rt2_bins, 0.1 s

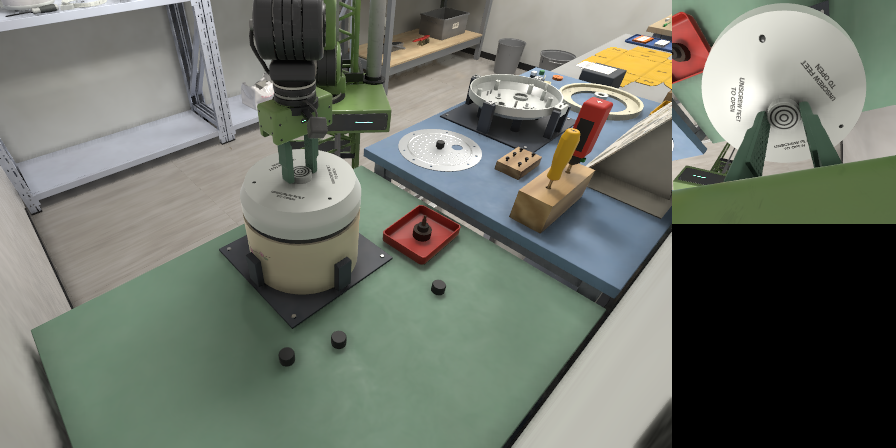R 763 -45 192, 0 0 -100, 62 -79 0, 39. Base. Camera 1347 -14 585, -75 4 -66, 5 100 0

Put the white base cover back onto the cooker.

0 128 128 126 128 128 128 194 128 128 128
